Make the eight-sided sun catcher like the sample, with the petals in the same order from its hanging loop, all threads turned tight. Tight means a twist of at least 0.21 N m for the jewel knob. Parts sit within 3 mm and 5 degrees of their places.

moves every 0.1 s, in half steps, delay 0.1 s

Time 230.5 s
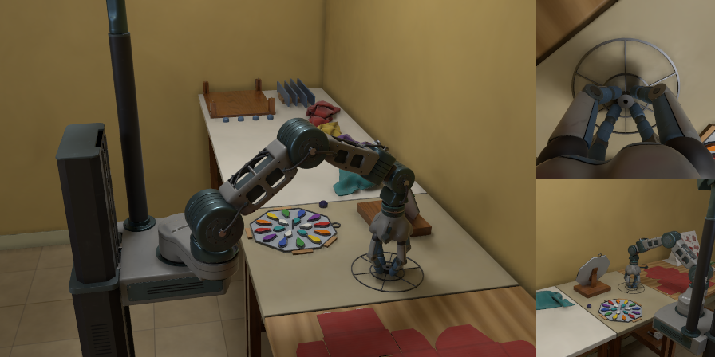C525 R581715576500600500457500590026t500477661i524500661m500523662r476500661e521618552

Rt500514496i485500496m500484495r514500496
Rt500515496i484500496m500483495r515500496
Rt500517495i483500495r516500495
Rr517500495
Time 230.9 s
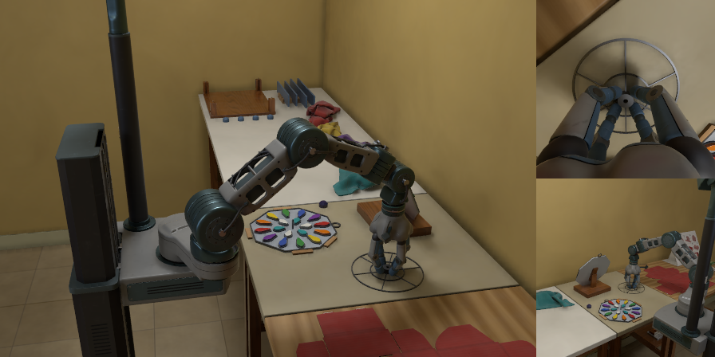C525 R581714576500600500457500590025t500478663i523500663m500522663r476500663e521618552

Rt500514494i484500494m500484494
Rt500519492i478500490m500477490r521500491
Rt500523488i471500485m500470485r528500486
Rt500527486i466500481m500465481r533500482
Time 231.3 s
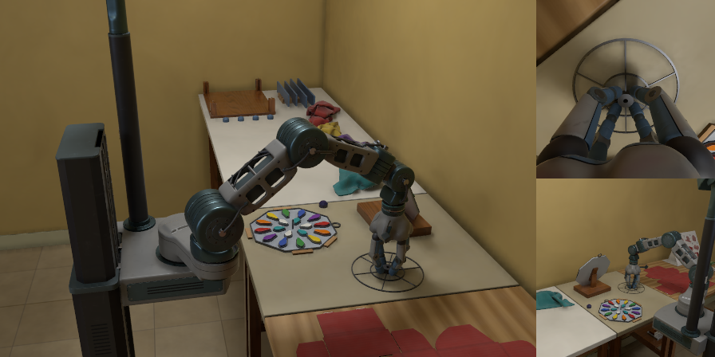C525 R581714576501600500457500590025t500478663i523500663m500522664r477500663e520618552

hold
hold
R498508499499502502500
R498506499
R498502499
